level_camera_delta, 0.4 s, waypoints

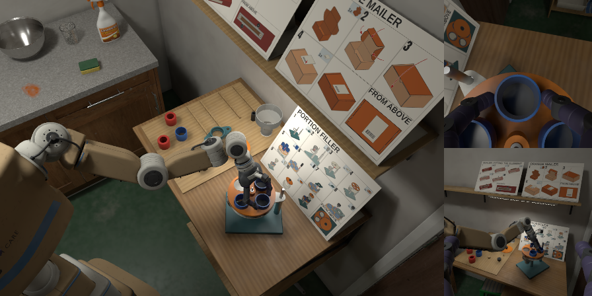R -380 685 180, 61 7 79, 79 -1 -61, 126, tips 0 -74 146, 0 74 147. L 135 1100 554, 39 85 -37, -68 -1 -73, 50, tips 0 34 146, 0 -33 146. Base. Camera 1289, 0 82 57, 100 0 0

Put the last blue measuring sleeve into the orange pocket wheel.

R500500500500500500500 L492479511500495499516t500508500i500492500
